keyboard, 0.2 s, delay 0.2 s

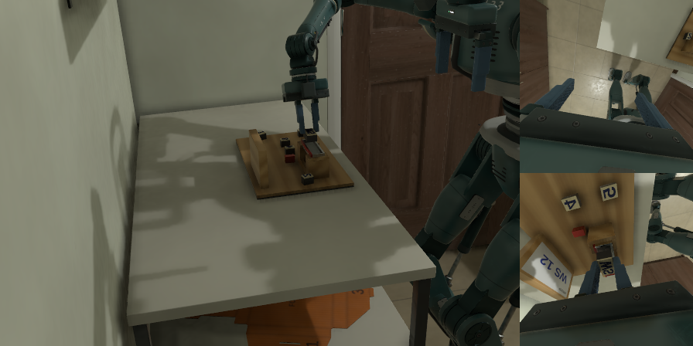R 96 506 1330, 6 94 -34, 99 0 17, 25. L 325 271 930, 0 100 0, -20 0 98, 110. Base. Camera 618, -3 42 90, 100 6 0

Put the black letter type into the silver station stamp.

R> f4 x25
